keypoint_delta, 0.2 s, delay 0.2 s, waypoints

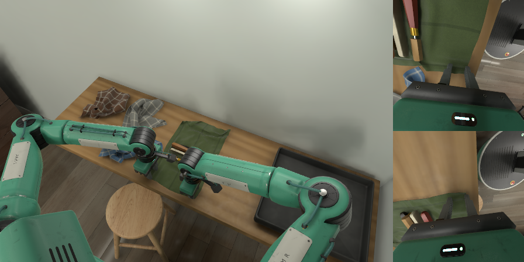R -8 912 406, 1 100 0, -43 1 -90, 30. L -165 912 483, 1 100 0, -44 0 -90, 31. Base. Camera 927, 0 80 60, 100 0 0

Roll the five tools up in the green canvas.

R499503500501500500501499500 L499503500503500504499500496 B500499500
